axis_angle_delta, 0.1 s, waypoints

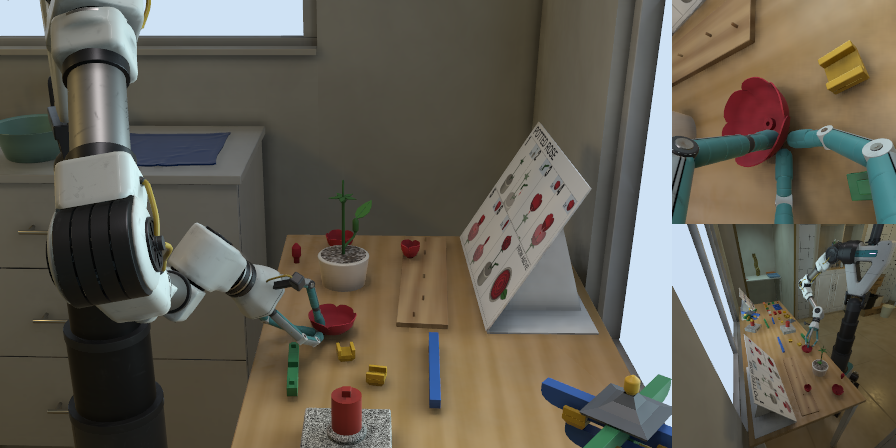R 326 -140 18, 67 25 -70, -65 -24 -72, 8, tips 0 -11 199, 8 5 199, -9 5 199. Base. Camera -98 -1296 699, 35 86 -37, 93 -37 -1

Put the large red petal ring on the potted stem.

position: 0.0 0.0 0.1; rotation: 0.75 -0.24 -0.62 0.5; gripper: 0.0; thumb: 0.0 0.4 0.0; index: -0.4 -0.2 0.0; middle: 0.4 -0.2 0.0
base: 0.0 0.0 0.0
